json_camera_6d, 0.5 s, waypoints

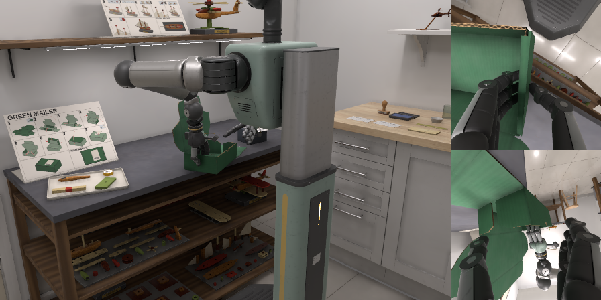R 53 -63 1885, -63 65 -42, 65 14 -74, 126, tips 0 -75 145, 23 74 147, 0 74 147, -23 73 149. L -112 48 1713, 7 89 45, -39 44 -81, 9, tips 0 13 145, 23 -12 147, 0 -14 147, -23 -12 147. Base. Camera 1423, -1 -95 -31
{"right": {"position": [0.053, -0.063, 1.885], "rotation": [0.426, 0.743, 0.517, 0.652, 0.144, -0.745], "gripper": 0.126, "thumb": [0.000, -0.075, 0.145], "index": [0.023, 0.074, 0.147], "middle": [0.000, 0.074, 0.147], "ring": [-0.023, 0.073, 0.149]}, "left": {"position": [-0.112, 0.048, 1.713], "rotation": [0.920, 0.112, -0.376, -0.386, 0.438, -0.812], "gripper": 0.009, "thumb": [0.000, 0.013, 0.145], "index": [0.023, -0.012, 0.147], "middle": [0.000, -0.014, 0.147], "ring": [-0.023, -0.012, 0.147]}, "base": [0.000, 0.000, 0.000]}

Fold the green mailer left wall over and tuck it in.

{"right": {"position": [0.053, -0.063, 1.885], "rotation": [0.426, 0.742, 0.517, 0.651, 0.145, -0.745], "gripper": 0.126, "thumb": [0.000, -0.076, 0.145], "index": [0.023, 0.074, 0.147], "middle": [0.000, 0.074, 0.147], "ring": [-0.023, 0.078, 0.145]}, "left": {"position": [-0.112, 0.048, 1.713], "rotation": [0.920, 0.113, -0.377, -0.386, 0.438, -0.812], "gripper": 0.000, "thumb": [0.000, 0.000, 0.140], "index": [0.023, -0.004, 0.144], "middle": [0.000, -0.006, 0.145], "ring": [-0.023, -0.005, 0.144]}, "base": [0.000, 0.000, 0.000]}
